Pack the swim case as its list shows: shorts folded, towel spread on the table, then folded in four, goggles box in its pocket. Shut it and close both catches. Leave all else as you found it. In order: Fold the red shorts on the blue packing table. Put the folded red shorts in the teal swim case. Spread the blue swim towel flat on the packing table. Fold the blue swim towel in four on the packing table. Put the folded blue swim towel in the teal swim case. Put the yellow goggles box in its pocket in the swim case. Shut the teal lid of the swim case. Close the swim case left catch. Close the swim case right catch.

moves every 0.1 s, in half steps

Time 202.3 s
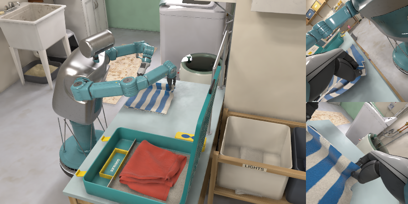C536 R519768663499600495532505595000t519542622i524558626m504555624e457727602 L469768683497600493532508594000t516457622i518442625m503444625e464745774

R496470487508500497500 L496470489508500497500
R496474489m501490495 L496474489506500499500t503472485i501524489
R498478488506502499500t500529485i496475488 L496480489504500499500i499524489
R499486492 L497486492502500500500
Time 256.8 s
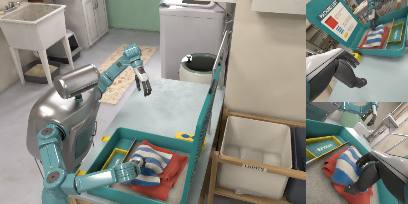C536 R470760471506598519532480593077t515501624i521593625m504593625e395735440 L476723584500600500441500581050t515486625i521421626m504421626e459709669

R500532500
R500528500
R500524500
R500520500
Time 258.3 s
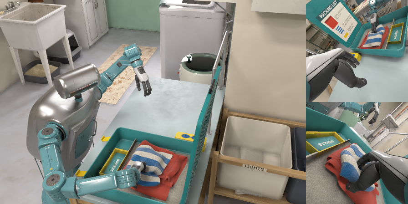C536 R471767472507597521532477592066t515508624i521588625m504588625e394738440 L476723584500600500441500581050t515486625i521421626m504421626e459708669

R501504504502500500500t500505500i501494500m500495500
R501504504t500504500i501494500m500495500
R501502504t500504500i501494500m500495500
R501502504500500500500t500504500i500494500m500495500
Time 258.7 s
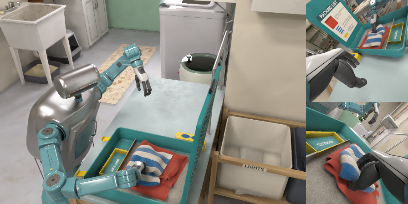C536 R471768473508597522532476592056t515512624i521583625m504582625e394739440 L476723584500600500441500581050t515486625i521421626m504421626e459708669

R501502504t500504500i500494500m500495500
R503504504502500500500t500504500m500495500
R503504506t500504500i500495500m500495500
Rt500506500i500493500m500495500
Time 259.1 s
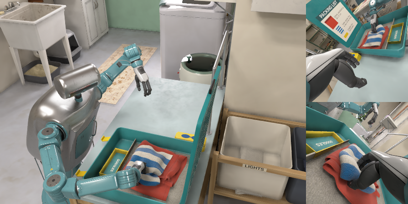C536 R472768474508597523532475592046t515517624i521578625m504577625e394739440 L476723584500600500441500581050t515486625i521421626m504421626e459708669

R501502504t500504500i500490500m500495500
R501502504500500500500t500506500i500494500m500493500
R501502504t500504500m500496500
R501502504t500506500i500495500m500496500
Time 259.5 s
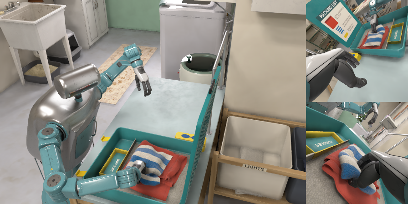C536 R472768475508597524532475591035t515521624i521572625m504571625e394739440 L476723584500600500441500581050t515486625i521421626m504421626e459708669

Rt500504500m500495500
R501502504t500507500i501493500m500493500
Rt500505500m500495500
R502502502t500505500i500495500m500495500
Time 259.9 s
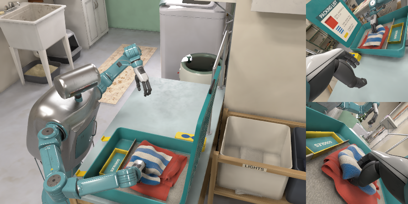C536 R472768476508597524532475591026t515525625i521567626m505566625e394739440 L476723584500600500441500581050t515486625i521421626m504421626e459708669

Rt500506500i500495500m500495500
R500502502t500506500i500494500m500494500
Rt500507499i500493499m500494499
Rt500505499m500496499
Rt501519494i499488496m500493497
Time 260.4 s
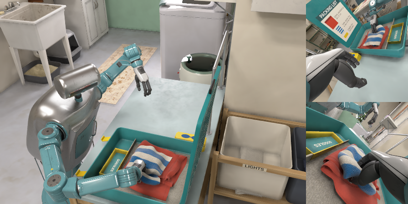C536 R472768476508597524532475591021t515528625i521564626m504563626e394739440 L476723584500600500441500581050t515486625i521421626m504421626e459708669

Rt503531488i499481493m500490495
Rt504537483i499476490m500487494
hold
hold
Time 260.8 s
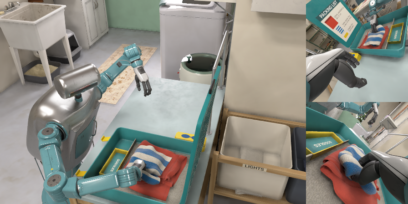C536 R472768476508597524532475591010t516536623i523561625m504560625e394739440 L476723584500600500441500581050t515486625i521421626m504421626e459708669

hold
Rt503530485
Rt503531485i496477490m501488495
hold
hold
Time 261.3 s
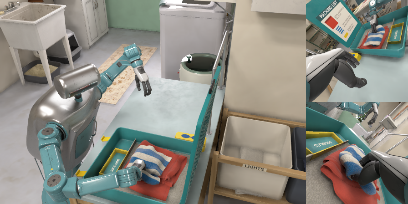C536 R472768476508597524532475591009t515537623i519562625m505560625e394739440 L476723584500600500441500581050t515486625i521421626m504421626e459708669

Ri500476490m500488495
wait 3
R502496500
R502486502
R505476503500500498500
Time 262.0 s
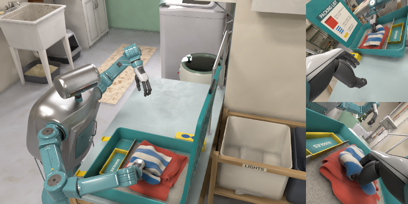C536 R472767476508597524532475591009t515537623i519561625m504560625e395739440 L476723584500600500441500581050t515486625i521421626m504421626e459708669

R505470505
R506466509498500500500
R506466511496500501500e513474506
R508466513494500501500
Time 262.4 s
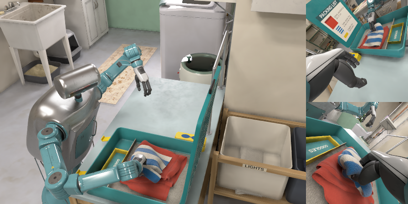C536 R473760478508597522531476592009t515537623i519561625m504560625e397735441 L476723584500600500441500581050t515486625i521421626m504421626e459708669

R509466515494500503500
R507468515494500503500
R507470515494500501500
R506476513494500501500
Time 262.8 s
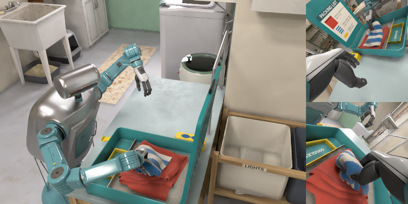C536 R475753481507598518532480593009t515536623i519561625m504559625e400731443 L476723584500600500441500581050t515486625i521421626m504421626e458708669

R506482511
R503490506498500502500
R500496502498502500500
hold
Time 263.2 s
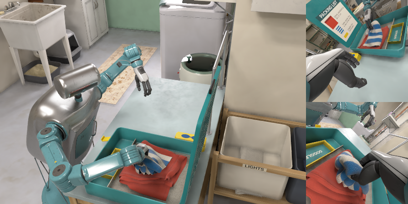C536 R476751482506598517532482593009t515536623i520561625m504559625e401730444 L476723584500600500441500581050t515486625i521421626m504421626e458708669

R500500500
hold
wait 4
R503488506
R506474509498500500500
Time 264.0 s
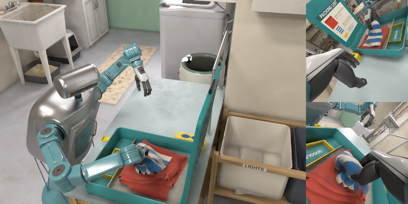C536 R476750482506598516532482593009t515536623i520561625m504559625e402729444 L476723584500600500441500581050t515486625i521421626m504421626e458708669

R507464515
R509460519498500498500
R510454521496500499500
R512448522e520466521
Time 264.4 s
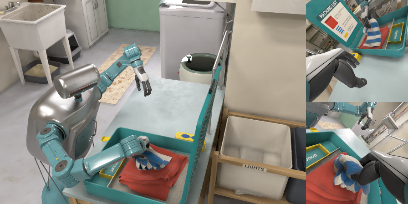C536 R478742486507599514532484593009t515536623i520561625m504559625e405725447 L476723584500600500441500581050t515486625i521421626m504421626e458708669

R512444522496500499500e520462523
R512442524e523462526
R513442526498500498500e523462528
R515438526498500498500
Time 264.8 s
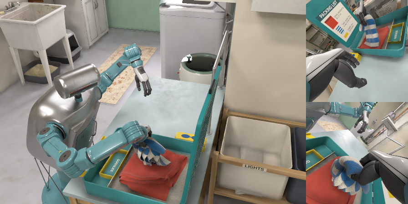C536 R480730491508599513532486594009t515536623i520561625m504559625e410717452 L476723584500600500441500581050t515486625i521421626m504421626e458708669

R515438526497500496500
R513438526497500496500
R513440526497502496500
R512442524497502496500
